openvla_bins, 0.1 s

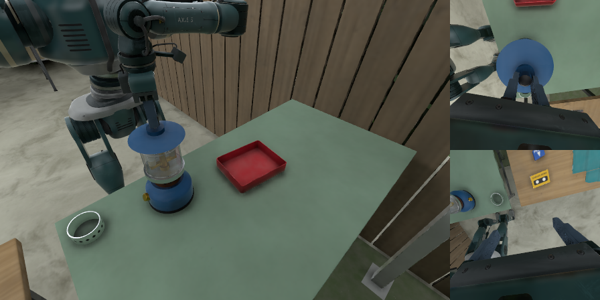R -552 -60 250, 0 76 65, -76 42 -50, 110. L -172 -75 521, 0 76 65, 31 62 -72, 25. Base. Camera 570, 0 -76 -65

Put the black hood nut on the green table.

128 128 128 128 128 128 255 127 123 124 128 128 128 44 128 128 128
